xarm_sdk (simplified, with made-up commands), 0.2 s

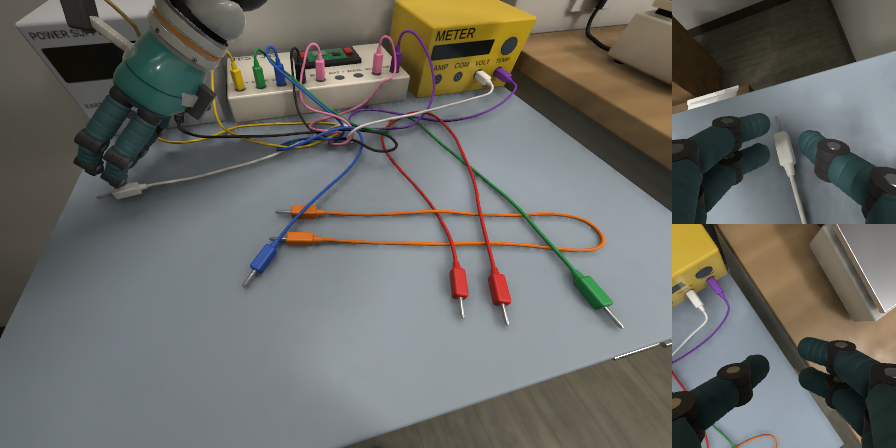R 451 -420 230, 14 -31 -94, -51 -84 20, 19, tips 0 -19 146, 12 18 147, -12 17 147. L 470 156 39, -10 73 -67, 93 -17 -32, 18, tips 0 18 146, 12 -17 147, -12 -17 147. Base. Head -15 52. Camera 181 -19 233, 59 -15 -79, -25 -97 0
right.set_servo_cartesian([450.9, -419.9, 230.0, 167.8, -15.9, -27.8])
right.set_gripper_position(129)
right.move_thumb(0.0, -18.7, 145.6)
right.move_index(11.5, 17.5, 146.9)
right.move_middle(-11.5, 17.5, 146.8)
left.set_servo_cartesian([469.8, 156.2, 39.2, -154.5, -41.9, 62.3])
left.set_gripper_position(124)
left.move_thumb(0.0, 18.3, 145.9)
left.move_index(11.5, -17.5, 147.0)
left.move_middle(-11.5, -16.9, 146.5)
base.move(0.0, 0.0, 0.0)
head.move(-14.6, 52.3)

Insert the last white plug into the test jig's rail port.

right.set_gripper_position(131)
right.move_thumb(0.0, -18.3, 145.2)
right.move_index(11.5, 17.3, 146.3)
right.move_middle(-11.5, 17.3, 146.9)
left.set_servo_cartesian([467.0, 156.9, 34.2, -154.5, -41.9, 61.8])
left.set_gripper_position(123)
left.move_thumb(0.0, 18.1, 145.9)
left.move_index(11.5, -18.2, 146.9)
left.move_middle(-11.5, -16.8, 146.6)
base.move(0.1, 0.0, 0.0)
head.move(-14.4, 52.3)
